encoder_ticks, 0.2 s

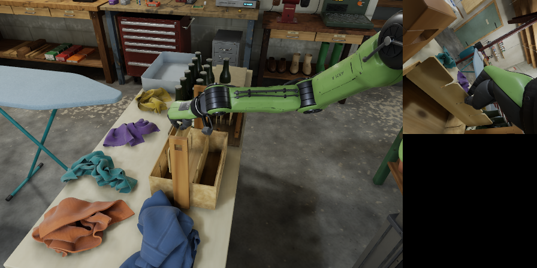R joints -1 44 103 -70 30, 480 -494 228, -1 -45 -90, 91 -37 17, 0, tips 15 40 124, 16 53 126, 7 45 63, -10 43 56. Torso joints 891. Base. Camera 516 248 773, -11 -78 -61, -99 14 1
2042,2545,3218,1255,2384,0,15,40,124,16,53,126,7,45,63,-10,43,56,891,0,0,2048

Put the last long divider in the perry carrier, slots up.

2055,2528,3221,1224,2364,0,21,67,111,22,26,113,7,45,63,-10,43,56,891,0,0,2048
